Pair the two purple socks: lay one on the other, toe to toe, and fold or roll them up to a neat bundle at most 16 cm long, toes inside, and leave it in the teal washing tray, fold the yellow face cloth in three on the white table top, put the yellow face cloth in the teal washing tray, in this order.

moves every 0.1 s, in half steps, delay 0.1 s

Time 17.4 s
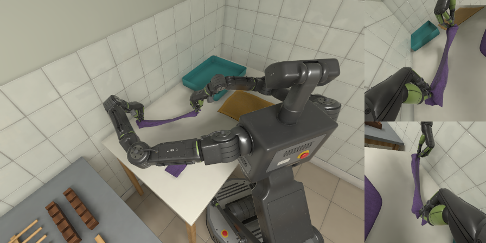C549 R510696442498600500405498530000t513543624i522546624m504551626r487547621l472549609e605670454 L431696429501600501446502416000t516461626i523448626m505451625r488453622l472451609e453661347

B488496515
B474491532
B462487548
B453483560
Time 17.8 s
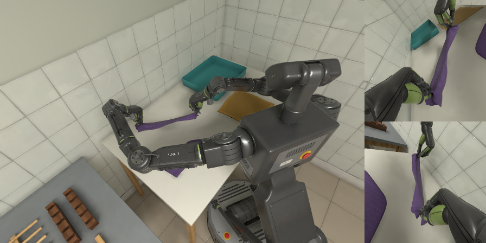C549 R509697435498600500403499526000t513543624i522546624m504551626r487547621l472549609e604670451 L431697419502600501450501414000t516461626i523448626m505451625r488453622l472451609e457661337

B447481567
B445480568
R501500506500500500500 B448481565
B454482559
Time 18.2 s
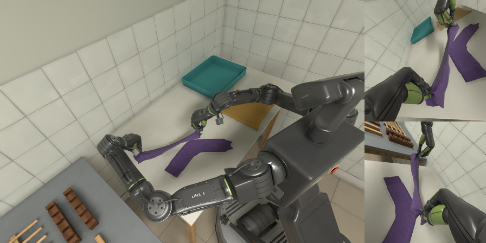C549 R511696400498600500400498507000t513543624i522546624m504551626r487547621l472549609e601670435 L438696369501600502467502406000t516461626i523448626m505451625r488453622l472451609e478661295

B463486548
Lt502473489 B475491532
R497502504 B489496515
hold
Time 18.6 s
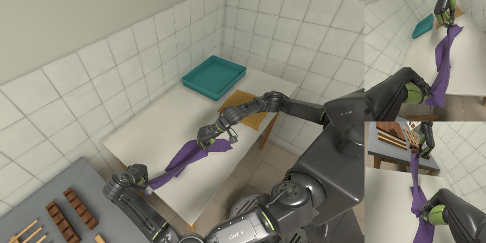C549 R518696375498600500400498492000t513544624i522546624m504551626r487547621l472549609e601670423 L450695334500600502481502402000t516461626i523448626m505451625r488453622l472451609e499661267

hold
hold
hold
L509492495500500502500
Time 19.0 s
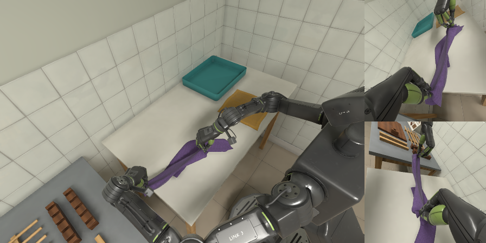C549 R516697376498600500400498492000t513544624i522546624m504551626r487547621l472549609e601670423 L448697334501600502482502402000t516461626i523448626m505451625r488453622l472451609e500661267

hold
hold
hold
hold
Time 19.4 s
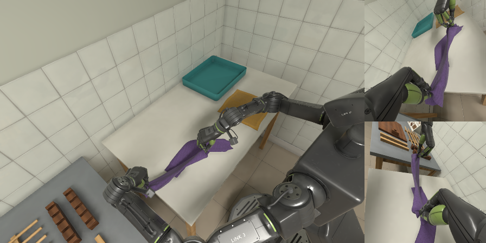C549 R517696375498600500400498492000t513544624i522546624m504551626r487547621l472549609e601670422 L449696334500600502482502402000t516461626i523448626m505451625r488453622l472451609e500661266

hold
hold
hold
hold
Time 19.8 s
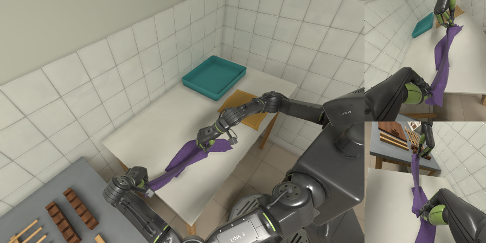C549 R517696375498600500400498492000t513544624i522546624m504551626r487547621l472549609e601670422 L449696334500600502482502402000t516461626i523448626m505451625r488453622l472451609e500661266

hold
hold
hold
hold
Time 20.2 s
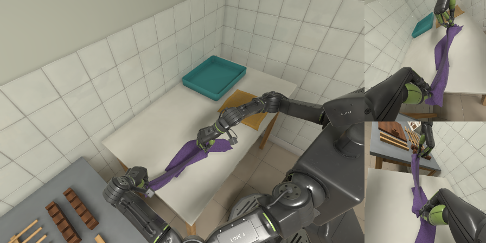C549 R517696375498600500400498492000t513544624i522546624m504551626r487547621l472549609e601670422 L449696334500600502482502402000t516461626i523448626m505451625r488453622l472451609e500661266

hold
hold
R510498519500502500500 L509498523
R517500542 L516500548500502500500
R526502567500504500500 L523500578500506500500
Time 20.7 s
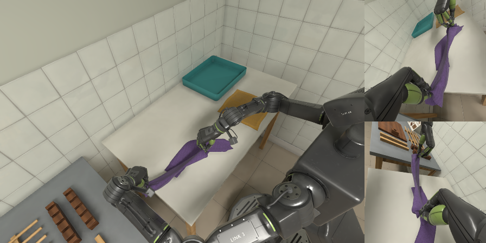C549 R518696378498600500400498493000t513544624i522546624m504551626r487547621l472549609e603671425 L450697337501600502482502402000t516461626i523448626m505451625r488453622l472451609e499662269

R530502583500506500500 L527500595500506502500
R532502587500506500500 L530502603500506502500
R532502587500506500500 L530502603500506500500
R534504587500506500500 L530502603500506500500
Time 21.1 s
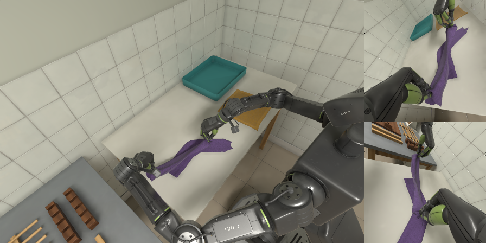C549 R524697395498600500400498497000t513544624i522546624m504551626r487547621l472549609e615672433 L455698357500600502477502403000t516461626i523448626m505451625r488453622l472451609e496665283

R535504589500506500500 L530502603
R532502587500506500500 L530502603500504502500
R532504585500506500500 L530506599500506502500e500498585
R536518566500506500500 L532516581502506500500e504500564
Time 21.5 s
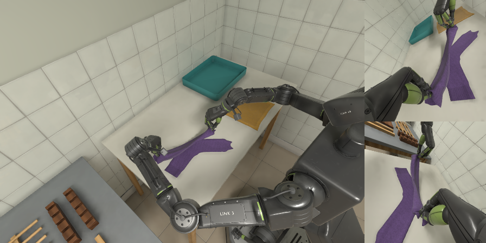C549 R530698412498600500400498500000t513543624i522546624m504551626r487547621l472549609e623673437 L460699377501600501474501403000t516461626i523448626m505451625r488453622l472451609e495667296

R537534544 L535530554502504500500
R533544504500502500500 L531544510
R527548471e524524499 L527550473
R523548455 L523546455
